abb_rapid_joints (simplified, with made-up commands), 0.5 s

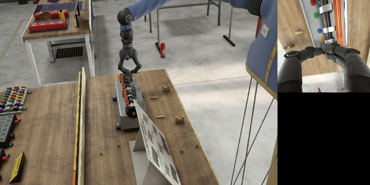R joints 89 70 -104 95 -75 -2 132, 686 -610 173, 0 0 -100, 96 -29 0, 0, tips 0 -14 159, 15 4 157, -15 14 161. Torso joints 881. Base. Camera 873 1090 1081, -12 -84 -52, -98 17 -5
MoveAbsJ [88.5,69.5,-104.1,94.8,-74.8,-2.3,131.8], v10, fine, tool0;
g_MoveTo 0.1;
Set_thumb [0.0,-13.7,159.5];
Set_index [15.2,4.0,157.3];
Set_middle [-15.2,13.9,161.1];
Set_torso [880.6];
Set_base [0.0,0.0,0.0];

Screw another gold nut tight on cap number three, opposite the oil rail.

MoveAbsJ [88.3,69.5,-103.2,93.9,-75.2,-2.1,167.3], v20, fine, tool0;
g_MoveTo 0.0;
Set_thumb [0.0,-4.9,154.3];
Set_index [15.2,3.8,157.4];
Set_middle [-15.2,5.5,157.3];
Set_torso [875.1];
